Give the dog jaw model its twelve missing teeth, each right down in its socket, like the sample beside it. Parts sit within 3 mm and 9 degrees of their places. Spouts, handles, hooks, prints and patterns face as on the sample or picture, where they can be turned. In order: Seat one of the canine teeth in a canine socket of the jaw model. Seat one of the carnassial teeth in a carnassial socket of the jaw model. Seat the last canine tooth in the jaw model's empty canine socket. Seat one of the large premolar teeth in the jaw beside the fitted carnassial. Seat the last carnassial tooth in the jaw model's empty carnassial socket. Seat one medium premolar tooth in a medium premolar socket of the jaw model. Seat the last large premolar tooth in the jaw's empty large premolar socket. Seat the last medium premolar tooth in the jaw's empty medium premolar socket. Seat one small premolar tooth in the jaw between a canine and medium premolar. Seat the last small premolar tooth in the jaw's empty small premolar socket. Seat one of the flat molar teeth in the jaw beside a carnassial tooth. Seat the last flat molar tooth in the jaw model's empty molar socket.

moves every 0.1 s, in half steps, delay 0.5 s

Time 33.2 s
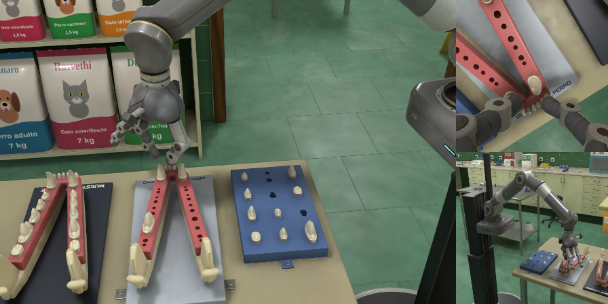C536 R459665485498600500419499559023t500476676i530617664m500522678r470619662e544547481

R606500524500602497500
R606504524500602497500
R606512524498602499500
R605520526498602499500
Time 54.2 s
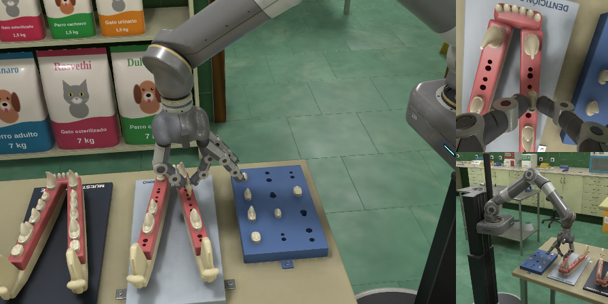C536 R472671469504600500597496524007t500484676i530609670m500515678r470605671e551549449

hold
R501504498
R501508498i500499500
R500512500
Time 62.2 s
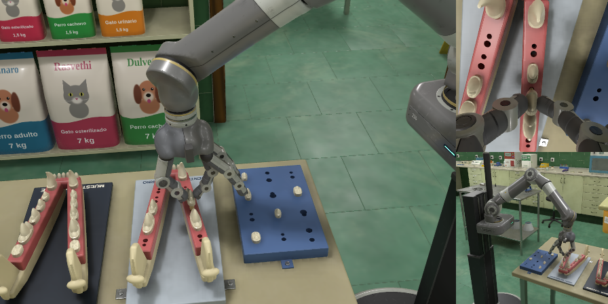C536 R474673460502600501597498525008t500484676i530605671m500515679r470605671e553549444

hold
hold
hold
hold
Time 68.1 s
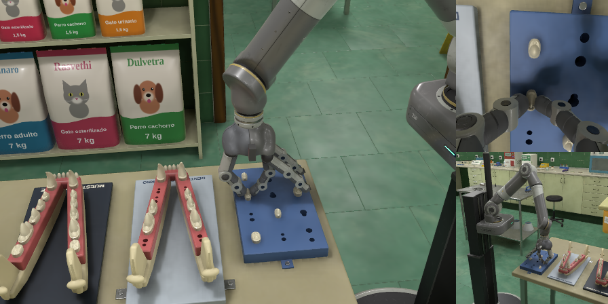C536 R505688480499600500600501509005t500484676i530624657m500512679r470624657e558540452

R486442495500502497500i500494504r500493504
R470432492
R445434484500504497500r500496502
R422440477500508497500i500497501r500497502
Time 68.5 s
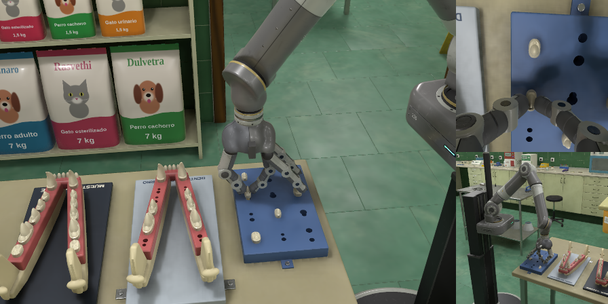C536 R505685480499600500600501509004t500484676i530615665m500512679r470616664e559539452

R409456473500508497500
R405470472501508498500i500498501
R405484472501508498500
R405496472498508499500
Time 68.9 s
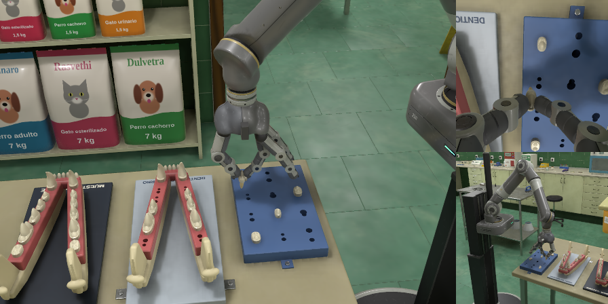C536 R500672479500600499600500508004t500485676i530609669m500512679r470608669e565534452

R406512474498508499500
R410522475500508500500
R429530478499506502500
R449532485499504502500
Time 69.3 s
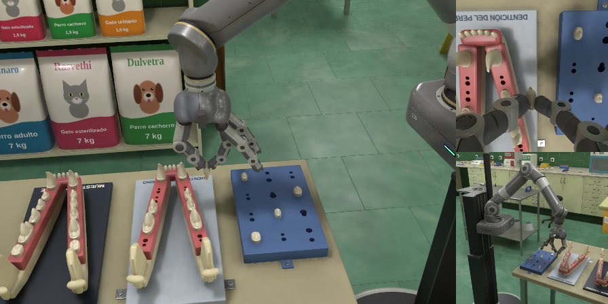C536 R480663474502600500600498502004t500485676i530606670m500512679r470605671e559540448

R473524495499502502500
R490514496
R498506499
hold
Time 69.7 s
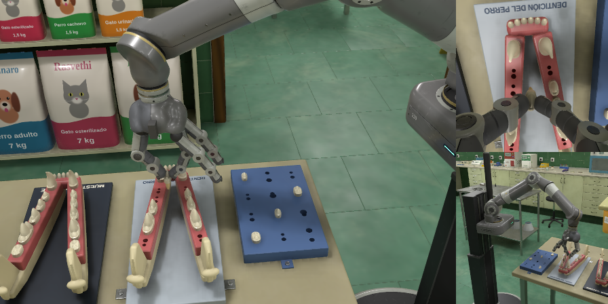C536 R460666468504600500600496496004t500485676i530606671m500512679r470605671e546555447

hold
hold
R500500500
R500504500
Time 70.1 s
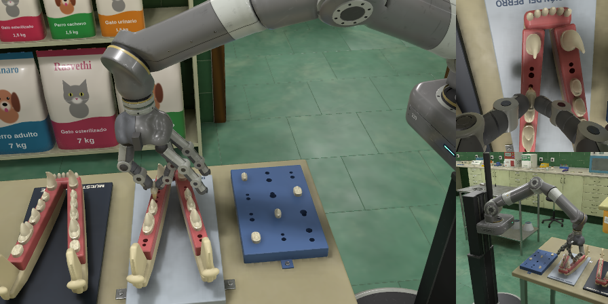C536 R455670467504600499600495494004t500485676i530606671m500512679r470605671e541563448

R500508500500500497500
R500510500
R500510500
R502510501
R502512501
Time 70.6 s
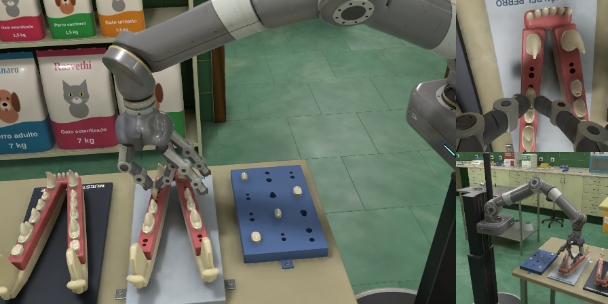C536 R455671467504600499600496494004t500485676i530606671m500512679r470605671e541563448

R500514500
R500514500
R502514501
R502516501
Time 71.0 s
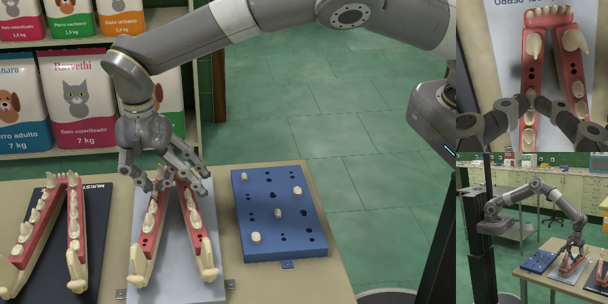C536 R455672467505600499600495494004t500485676i530606671m500512679r470605671e540565448

R500518500
R500518500
R500516500
R502516501
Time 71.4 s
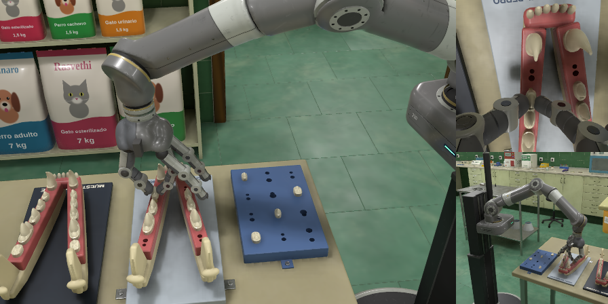C536 R455674467505600499600495494004t500485676i530606671m500512679r470605671e539566448

R502518501
R500520500
R500500500500500500500
hold
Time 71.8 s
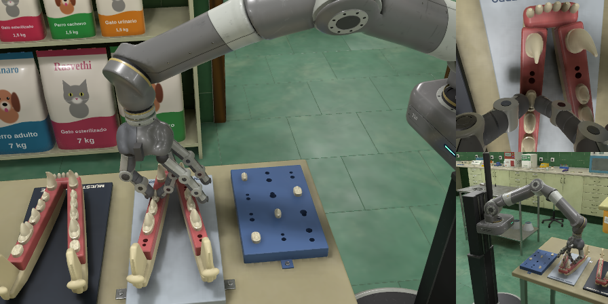C536 R455677467505600499600495494004t500485676i530606671m500512679r470605671e539567448

hold
hold
hold
hold
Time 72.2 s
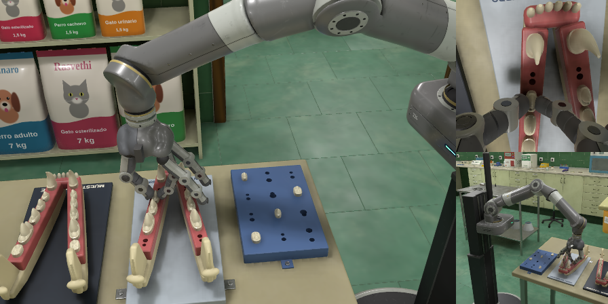C536 R455677467505600499600495494004t500485675i530606671m500513679r470605671e539567448

Rt500503499m500494498
R500500500t500501500m500499500
Rt500499500m500501500
R502498501t500497500m500502500
R502494501t500496500m500504500
R502488501t500494500i500502499m500507500r500502499
R504476501i500510493m500506499r500511493
R509466505502500501500t500498500i500514490m500503499r500514490
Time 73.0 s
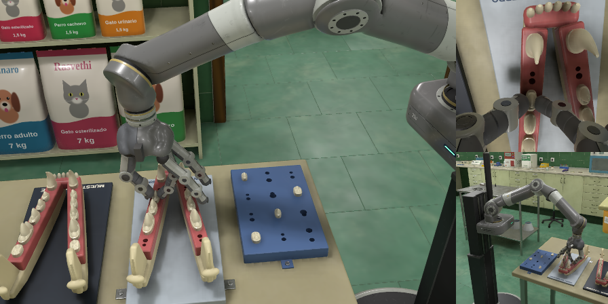C536 R455677467505600499600495494005t500484676i530606671m500513679r470605671e539567448

R515454510503498503500i500514490r500514490
R521450513502498504500i500510493r500510492
R523454513500498503500i500506495r500506495
R522462514500498503500
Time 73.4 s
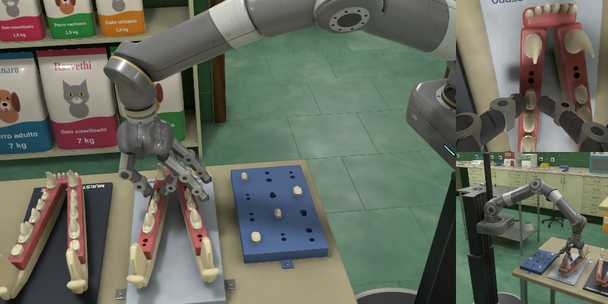C536 R455675467505600499600495494014t500480676i530607670m500518679r470606670e540566448

R516474512i500502498r500504496
R513484506502500501500i500504496
hold
hold
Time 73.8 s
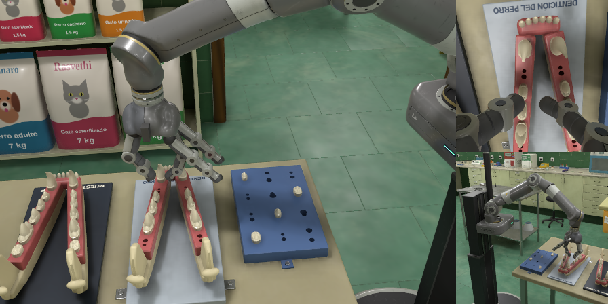C536 R459665469502600500600498495018t500479676i530623659m500519678r470622659e545558447

hold
Ri500505496
hold
Rt500490503i500503497m500510503
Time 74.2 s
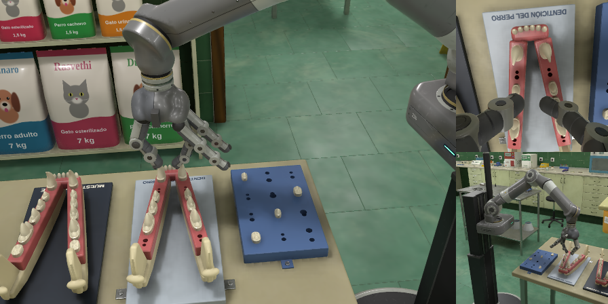C536 R462660471500600500600500496017t500479676i530622660m500519678r470621660e549551447

Rt500470507m500533506
Rt500443504m500554504
Rt500438497m500556498
Rm500543494
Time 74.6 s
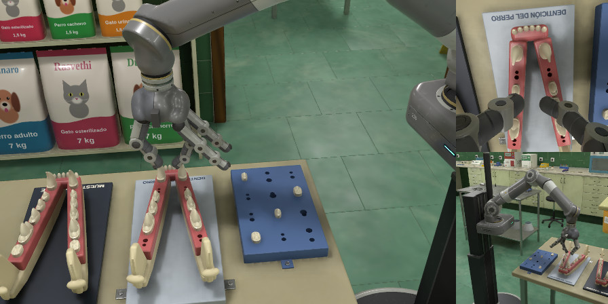C536 R462660471500600501600500496017t500479676i530623658m500519678r470622660e549551447

hold
Rt500488496
Rt500494498
R502498501t500501499m500497499r500503497
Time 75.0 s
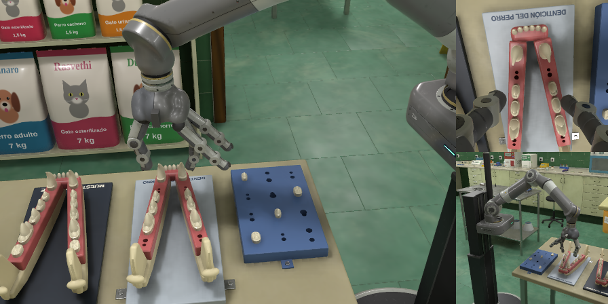C536 R462660471500600501600500496090t500445684i530625656m500558685r470622660e549551447

R503498503t500510499m500489499
R506500505500498500500t500511499
R512500508t500510499m500490499
R519500512500498500500t500508500m500489500
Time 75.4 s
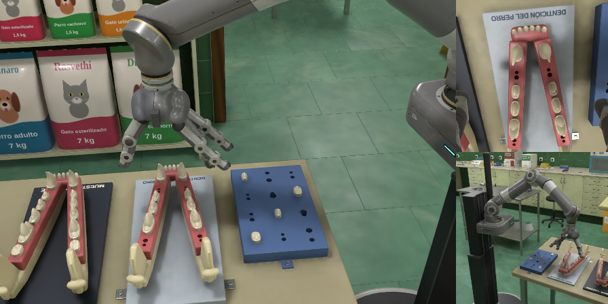C536 R462660471500600501600500496152t500410677i530625656m500590679r470622660e549551447

R527498515t500508500m500488500
R533498521498498499500t500507500m500488500
R537500525500496497500t500507500m500488500
R539500526501496498500t500507500m500488500
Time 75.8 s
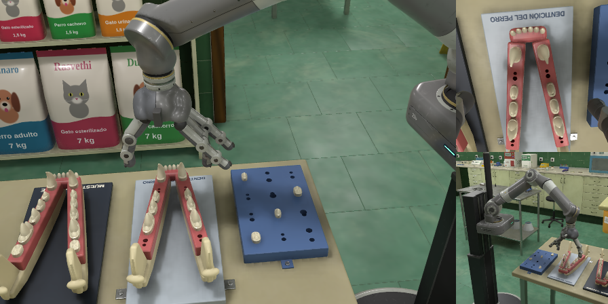C536 R463660472500600501600500497137t500418676i530625656m500579678r470621661e550551447

R541500526501496498500t500507500m500488500
R543498527500496497500t500508500m500488500
R543500527t500509500m500488497
R540500527500496500500t500509500m500488492
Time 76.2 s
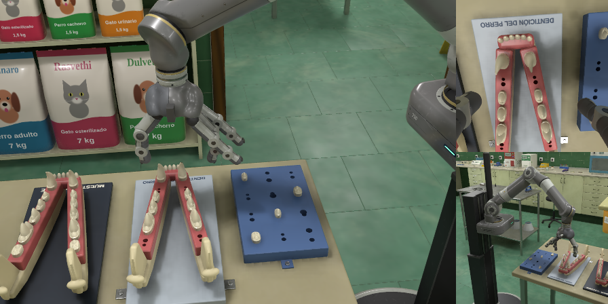C536 R470660476501600500600499498115t500427676i530625656m500566678r470621661e553547448

R541498526501496498500t500510500m500488487
R541498526500496497500t500510500m500488485
R541500526500496497500t500510499m500489489
R542502528t500509498m500489495
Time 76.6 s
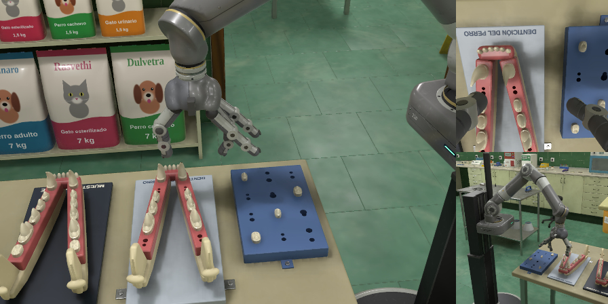C536 R479660481502600500600498502094t500434676i530625656m500551678r470621661e557542450

R542506528501496498500t500511491m500490499
R541514526t500512486m500489499
R536526523500496497500t500512484m500494500
R531538522t500512489m500495500
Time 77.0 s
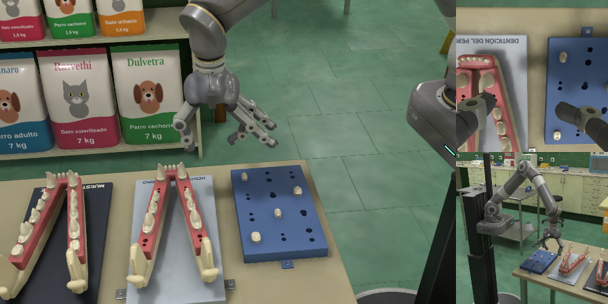C536 R488660487502600500600498505067t500445676i530625656m500535663r470621661e561536453

R527546518500498500500t500509494
R522550514500498500500t500507498
R516546509t500505500
R507536504t500505501
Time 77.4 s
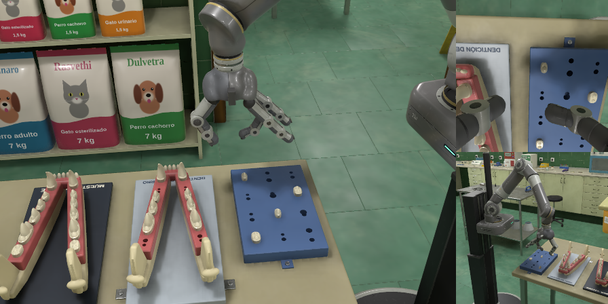C536 R498662493503600501600497507041t500459667i530625656m500523660r470621661e565533456

R504526501t500506501
R502520501t500506500
R500526500t500505500e483512507
R500538500t500502499i500498502m500496498r500503497e478516507
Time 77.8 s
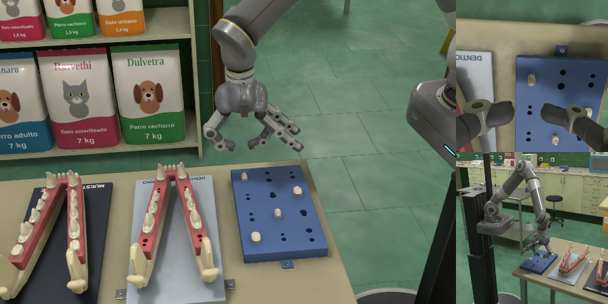C536 R503672496504600500599496509027t500470657i530625656m500520660r470621661e561535457

R499544502t500502500i500500501m500500499r500504496
R500544500t500502499i500498502m500496498r500503497
R500538500t500501500i500500499m500502501r500505496
R500532500t500501500
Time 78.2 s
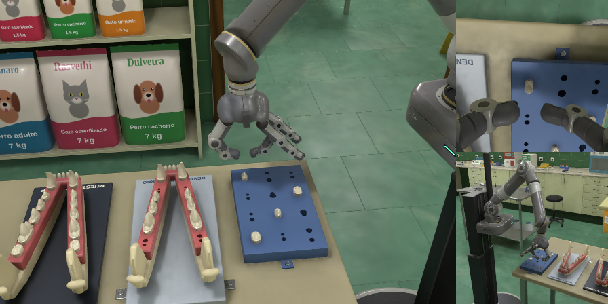C536 R504678497504600500600496509021t500475658i530625656m500520660r470621661e558538458

R500520500i500503497
R500512500r500504496
hold
hold
